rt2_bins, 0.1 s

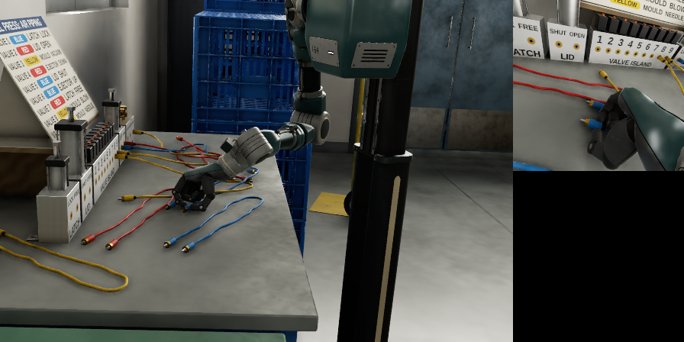R 398 -57 -3, 38 22 -90, 67 -73 11, 3, tips 18 33 106, 19 58 108, 7 43 74, -10 40 66, -21 39 59. Base. Camera 759 1225 492, -37 -89 -28, -93 37 5

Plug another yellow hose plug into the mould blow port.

0 128 128 129 128 128 128 255 128 129 128 128 128 128 128 128 128 128 128 128 128 128 128 128 128 128
